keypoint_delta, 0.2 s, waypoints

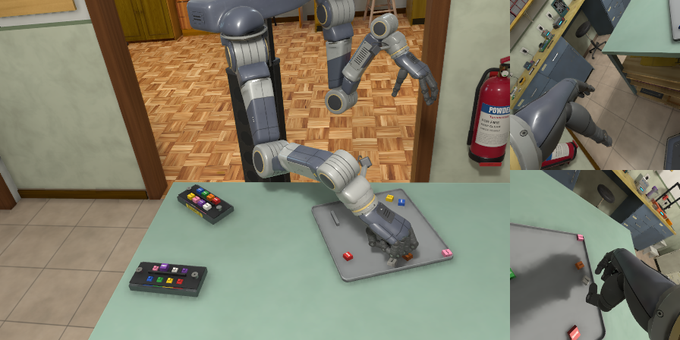R 215 731 711, 0 100 1, 88 1 -47, 11, tips 17 29 107, 17 65 108, 6 44 74, -10 40 66, -21 39 59. L 420 637 1274, 0 100 0, -73 0 69, 96, tips 15 12 123, 21 -106 124, 4 -106 125, -13 -107 122, -28 -104 102. Base. Camera 775, -7 55 83, 99 12 0

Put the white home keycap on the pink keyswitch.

R507513499503500497495500501t500500500i500500500m500500500r500500500l501501500 L500500500 B500500500
